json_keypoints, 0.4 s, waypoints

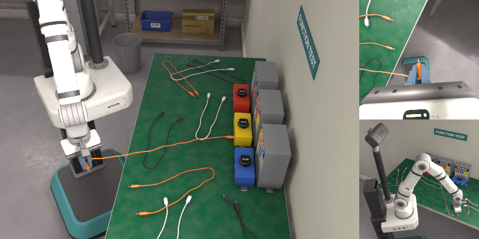R 471 -98 164, 0 0 -100, -1 -100 0, 9. Base. Camera 1306 -224 1090, -64 36 -68, 50 87 0
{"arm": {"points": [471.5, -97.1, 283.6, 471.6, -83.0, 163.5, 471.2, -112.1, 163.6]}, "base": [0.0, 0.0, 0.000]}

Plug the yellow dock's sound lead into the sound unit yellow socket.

{"arm": {"points": [471.2, -97.1, 283.8, 471.3, -87.5, 163.8, 471.0, -107.6, 163.9]}, "base": [40.4, -0.6, 0.007]}
